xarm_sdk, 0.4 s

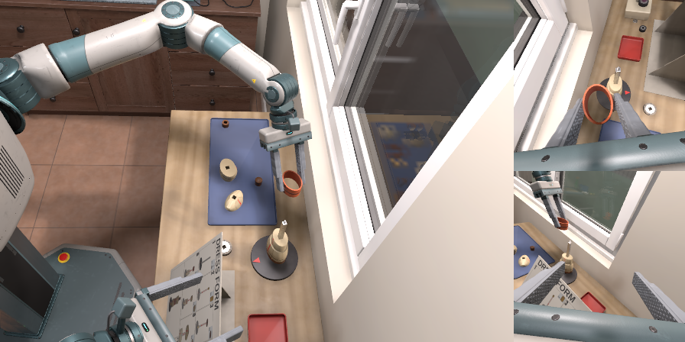R 629 -191 400, 71 55 -43, 67 -72 17, 128. L 780 196 284, 25 -47 -85, -87 -49 1, 55. Base. Camera 666 -423 1189, 2 58 -81, 99 9 8
right.set_servo_cartesian([629.2, -190.5, 400.4, 157.8, -62.5, 62.5])
right.set_gripper_position(850)
left.set_servo_cartesian([779.8, 196.1, 283.8, 179.5, -31.9, -60.7])
left.set_gripper_position(364)
base.move(0.0, 0.0, 0.0)

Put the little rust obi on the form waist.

right.set_servo_cartesian([629.3, -190.8, 400.3, 157.8, -62.6, 62.5])
left.set_servo_cartesian([791.7, 158.4, 287.7, 180.1, -32.3, -67.5])
left.set_gripper_position(298)
base.move(-0.1, 0.0, 0.0)
